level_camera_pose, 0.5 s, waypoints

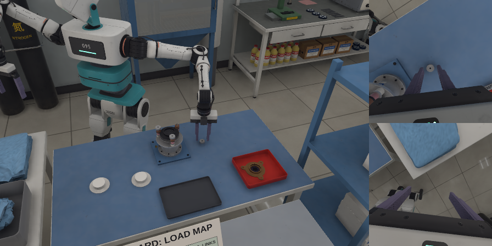R -878 842 1268, 0 100 0, -94 0 35, 128. L 92 1033 1136, 0 100 0, 100 0 -2, 44. Base. Camera 1068, 0 63 77, 100 0 0
R281710567500600500406500535128 L523758534500600500600500498044 B500500500

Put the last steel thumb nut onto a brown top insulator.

L523764534500600500600500498044
